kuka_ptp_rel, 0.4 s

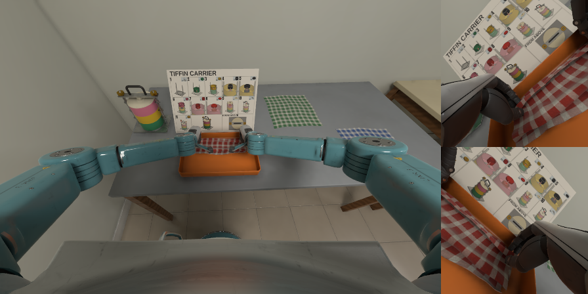R joints 65 26 -97 84 9 -57 91, 571 -109 32, 21 0 -98, 98 2 21, 11, tips 15 35 123, 21 60 125, 4 62 125. L joints 59 26 -88 85 6 -60 86, 565 110 32, 21 1 -98, -98 -2 -21, 9, tips 15 -36 124, 21 -60 125, 4 -60 125. Torso joints 345. Base. Head 0 55. Camera 127 0 610, 57 0 -82, 0 -100 0

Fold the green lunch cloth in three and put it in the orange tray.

R: PTP_REL {A1 0.49, A2 0.63, A3 0.28, A4 1.40, A5 0.57, A6 -0.80, A7 -0.49}
R: GRIP(22.0)
R: SET_thumb({thumb_x -0.3, thumb_y 1.5, thumb_z -0.2})
R: SET_index({index_x 0.5, index_y -0.1, index_z -0.5})
R: SET_middle({middle_x 0.1, middle_y -1.0, middle_z -0.5})
L: PTP_REL {A1 0.42, A2 0.50, A3 0.31, A4 1.36, A5 0.59, A6 -0.92, A7 -0.49}
L: GRIP(21.8)
L: SET_thumb({thumb_x 0.3, thumb_y -0.6, thumb_z -0.5})
L: SET_index({index_x -0.7, index_y -0.2, index_z -0.3})
L: SET_middle({middle_x -0.6, middle_y -0.4, middle_z -0.2})
